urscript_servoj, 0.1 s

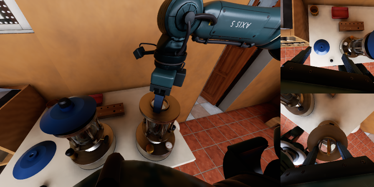R joints 121 44 -89 125 -58 94 30, 306 -131 277, 0 2 -100, 81 -59 -1, 63. L joints 147 99 -106 130 -78 103 20, 320 379 291, 41 -11 -91, -26 -97 0, 101. Torso joints 351. Base. Camera 112 -20 489, 75 -18 -64, -23 -97 0
servoj([2.1089, 0.7615, -1.5522, 2.1863, -1.0200, 1.6413, 0.5163]) # right
rq_move(109) # right
servoj([2.5678, 1.7296, -1.8480, 2.2632, -1.3568, 1.7932, 0.3505]) # left
rq_move(22) # left
set_torso([0.351])
set_base([0.000, 0.000, 0.0000])

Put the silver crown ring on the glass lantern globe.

servoj([2.0946, 0.7792, -1.5645, 2.2092, -1.0403, 1.6359, 0.5217]) # right
rq_move(128) # right
